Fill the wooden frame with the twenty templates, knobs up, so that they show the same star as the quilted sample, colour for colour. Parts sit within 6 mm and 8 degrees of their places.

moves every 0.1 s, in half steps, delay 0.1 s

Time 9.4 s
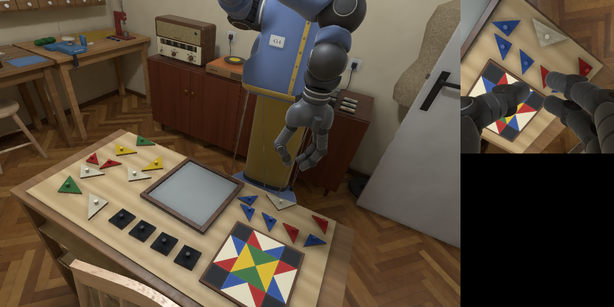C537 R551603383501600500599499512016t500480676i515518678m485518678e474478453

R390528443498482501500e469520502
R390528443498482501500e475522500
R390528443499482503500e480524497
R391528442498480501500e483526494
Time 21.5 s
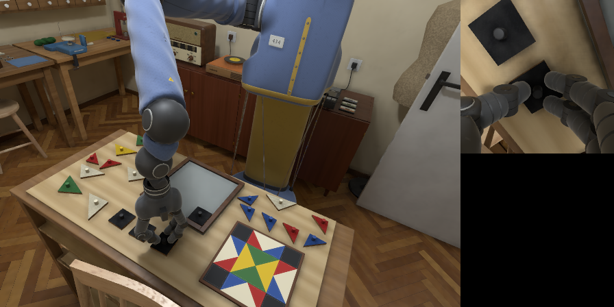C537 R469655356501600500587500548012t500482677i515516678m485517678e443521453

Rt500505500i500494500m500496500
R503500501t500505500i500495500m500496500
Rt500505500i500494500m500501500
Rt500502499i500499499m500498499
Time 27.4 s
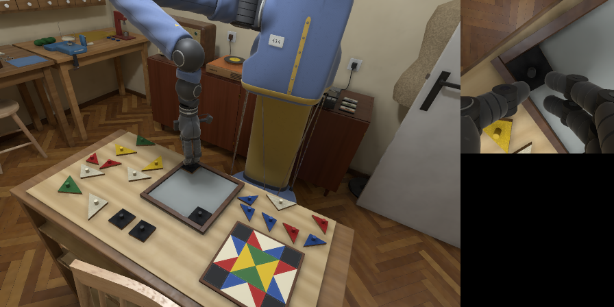C537 R474645432500600500541500409015t500480677i515518678m485518678e400518499

R438494407e509504483
R433496398e516504472
R428498394e519502469
R428498394e524506461
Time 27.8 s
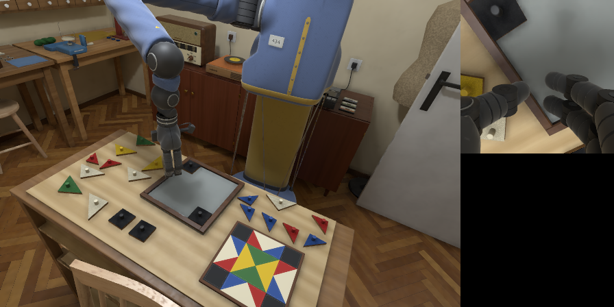C537 R461644412501600501541501409015t500480677i515518678m485518678e403517495

R428498394e528508456
R430504393e535514448
R432510396e539520443
R440514410e538524446
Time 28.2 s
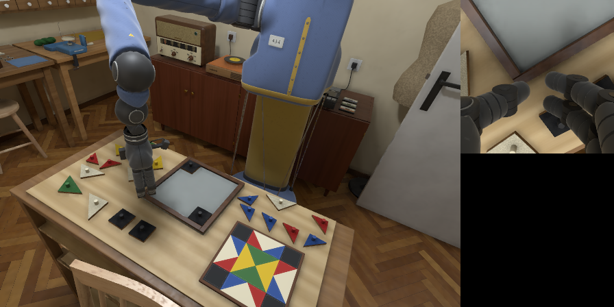C537 R446645389501600501541501409015t500480677i515518678m485518678e409518485

R451516426e535524452
R467516450
R480510470
R493506488
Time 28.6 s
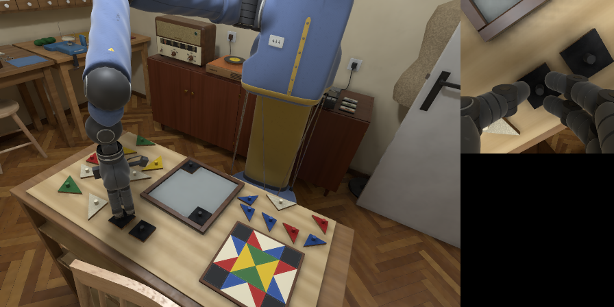C537 R436649374501600501541501409015t500480677i515518678m485518678e417522475

hold
hold
hold
R503510501
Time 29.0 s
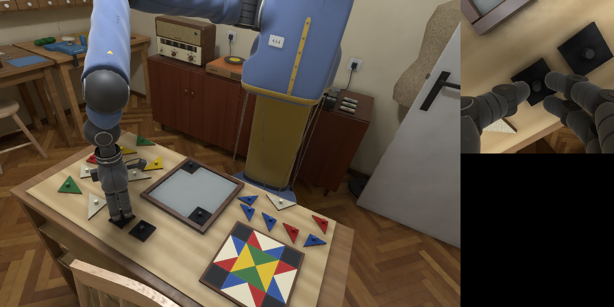C537 R435649373500600500541500409015t500480677i515518678m485518678e418523474

R504522502
R502526503
R501518502t500504500i500497500m500496500
R503510501t500505500i500496500m500495500
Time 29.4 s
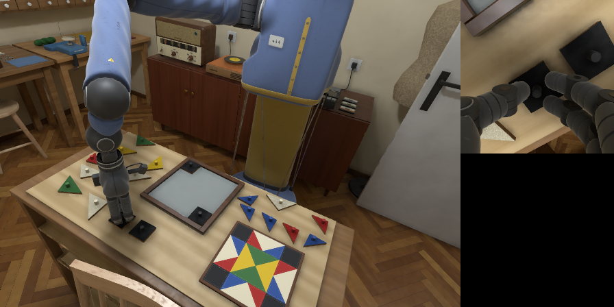C537 R435654373500600500541500409015t500480677i515518678m485518678e418526474

R504506502t500505500
R503502501t500505500i500496500m500495500
R503500501t500505500i500496500m500495500
Rt500499500m500501500
